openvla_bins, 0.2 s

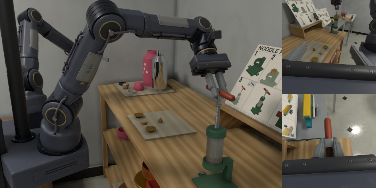R 229 -3 798, 20 90 -38, -95 9 -29, 20. L -227 -170 1431, 66 34 -67, -75 25 -62, 110. Base. Camera 546, 0 -96 -30

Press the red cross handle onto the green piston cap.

129 129 128 128 129 128 2 128 128 128 128 128 128 255 128 128 128
